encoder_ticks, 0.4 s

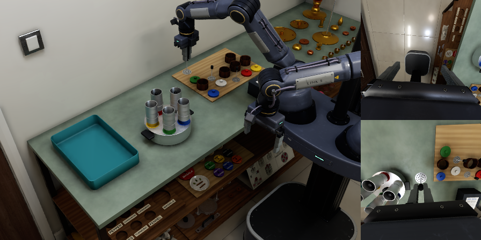R joints 19 26 -71 81 24 69 0, 218 -645 1060, 0 0 -100, -100 -6 0, 12. L joints -41 37 -4 79 -14 77 41, 445 -33 1129, 0 0 -100, 0 -100 0, 110. Torso joints 575. Base. Camera 1230 483 2011, -49 -57 -66, -75 66 -2
2260,2349,1245,2972,2318,2835,2042,12,1587,2471,1997,2946,1892,2921,2518,110,575,0,0,2048

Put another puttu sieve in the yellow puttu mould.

2156,2397,1248,2896,2316,2892,2187,0,1586,2470,1997,2945,1893,2921,2518,110,575,0,0,2048
